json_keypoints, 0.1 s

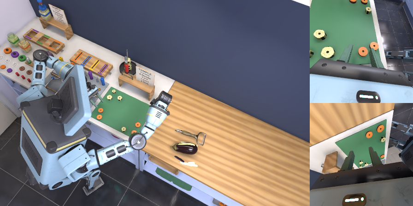R 611 -204 180, -26 26 -93, -94 -30 18, 44. L 386 119 76, 12 -76 -64, -99 -17 1, 50. Base. Camera 100 -737 1612, 35 34 -87, 77 -64 5
{"right": {"points": [641.8, -235.3, 291.5, 641.0, -194.3, 174.2, 580.8, -213.3, 185.5]}, "left": {"points": [370.9, 210.2, 152.6, 351.2, 113.3, 76.1, 420.5, 125.0, 75.6]}, "base": [0.0, 0.0, 0.000]}

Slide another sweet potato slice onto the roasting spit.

{"right": {"points": [641.6, -235.4, 292.0, 640.8, -194.3, 174.8, 580.6, -213.4, 186.0]}, "left": {"points": [361.3, 202.5, 143.6, 337.4, 106.5, 67.1, 407.1, 115.2, 66.6]}, "base": [-0.1, 0.0, 0.000]}
